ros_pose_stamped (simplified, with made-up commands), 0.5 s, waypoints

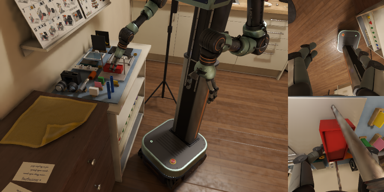R 265 -405 71, 35 -18 -92, 73 67 15, 50, tips 0 -34 145, 12 33 146, -12 33 146. L 252 252 254, 0 0 -100, 0 -100 0, 100, tips 0 60 146, 12 -58 147, -12 -58 147. Base. Camera 886 612 789, -51 -58 -63, -76 65 2
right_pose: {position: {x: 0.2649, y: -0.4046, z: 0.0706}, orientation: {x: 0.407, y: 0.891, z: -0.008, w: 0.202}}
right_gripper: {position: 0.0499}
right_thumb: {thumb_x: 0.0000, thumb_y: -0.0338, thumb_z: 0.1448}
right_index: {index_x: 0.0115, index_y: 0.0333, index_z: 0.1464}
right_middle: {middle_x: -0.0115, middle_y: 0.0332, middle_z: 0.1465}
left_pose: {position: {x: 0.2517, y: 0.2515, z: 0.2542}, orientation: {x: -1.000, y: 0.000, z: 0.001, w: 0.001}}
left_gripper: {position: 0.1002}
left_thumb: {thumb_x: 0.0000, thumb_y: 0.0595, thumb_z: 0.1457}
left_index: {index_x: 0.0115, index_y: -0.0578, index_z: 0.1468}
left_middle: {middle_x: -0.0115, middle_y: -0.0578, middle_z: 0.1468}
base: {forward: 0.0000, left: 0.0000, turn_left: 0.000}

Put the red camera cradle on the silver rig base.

right_pose: {position: {x: 0.2642, y: -0.4046, z: 0.0525}, orientation: {x: 0.410, y: 0.889, z: -0.013, w: 0.202}}
right_gripper: {position: 0.0350}
right_thumb: {thumb_x: 0.0000, thumb_y: 0.0024, thumb_z: 0.1302}
right_index: {index_x: 0.0115, index_y: 0.0033, index_z: 0.1374}
right_middle: {middle_x: -0.0115, middle_y: 0.0032, middle_z: 0.1375}
left_pose: {position: {x: 0.2516, y: 0.2516, z: 0.2543}, orientation: {x: -1.000, y: 0.000, z: 0.001, w: 0.000}}
left_gripper: {position: 0.1004}
left_thumb: {thumb_x: 0.0000, thumb_y: 0.0587, thumb_z: 0.1453}
left_index: {index_x: 0.0115, index_y: -0.0577, index_z: 0.1470}
left_middle: {middle_x: -0.0115, middle_y: -0.0577, middle_z: 0.1470}
